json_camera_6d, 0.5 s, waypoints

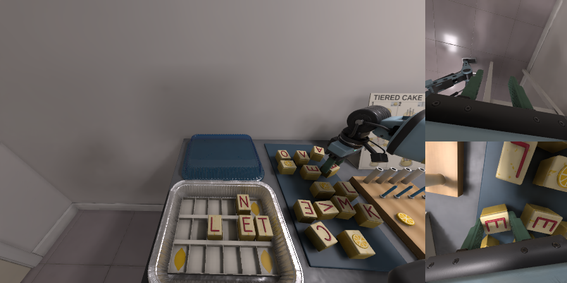R 447 97 538, 0 78 62, -92 24 -30, 47. L -415 195 230, 0 78 63, 1 -63 78, 50. Base. Head -10 38. Camera 454, 0 -78 -62
{"right": {"position": [0.447, 0.097, 0.538], "rotation": [0.388, 0.576, -0.719, -0.922, 0.243, -0.303], "gripper": 0.047}, "left": {"position": [-0.415, 0.195, 0.230], "rotation": [-1.000, -0.004, 0.012, 0.012, -0.627, 0.779], "gripper": 0.050}, "base": [0.000, 0.000, 0.000], "head": [-0.182, 0.669]}

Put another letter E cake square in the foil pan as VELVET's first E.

{"right": {"position": [0.447, 0.080, 0.524], "rotation": [0.393, 0.574, -0.718, -0.920, 0.246, -0.307], "gripper": 0.042}, "left": {"position": [-0.415, 0.196, 0.229], "rotation": [-1.000, -0.004, 0.012, 0.012, -0.627, 0.779], "gripper": 0.050}, "base": [0.000, 0.000, 0.000], "head": [-0.182, 0.669]}
